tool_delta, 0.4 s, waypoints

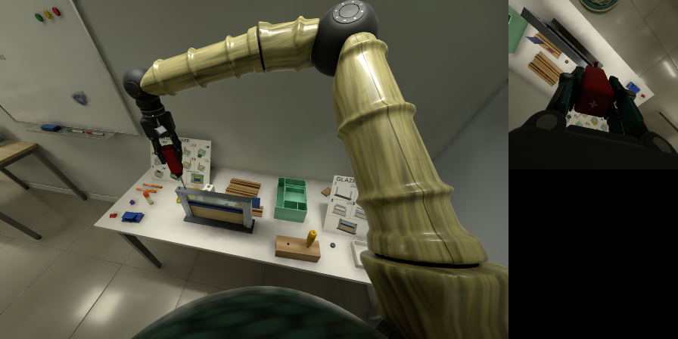R -295 362 485, 1 100 -1, -97 0 -26, 42. Base. Camera 825, 0 66 75, 100 0 0

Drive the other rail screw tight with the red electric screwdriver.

R443537506499499493491 B500500500
